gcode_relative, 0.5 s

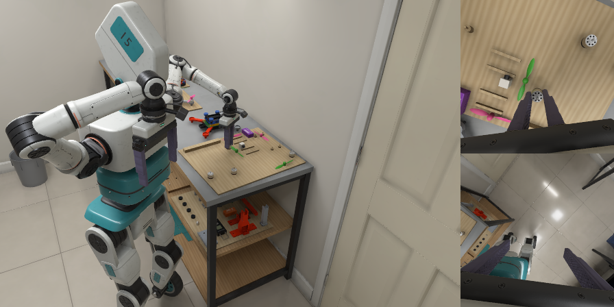R 318 -194 403, 0 0 -100, 0 -100 0, 128. L 178 533 60, 1 0 -100, -1 -100 0, 26. Base. Camera 881 -875 1020, -37 75 -54, 89 46 3

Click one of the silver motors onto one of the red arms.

T2 G91 G1 X-104.4 Y40.8 Z5.2 A0.0 B0.0 C5.4 S0.2
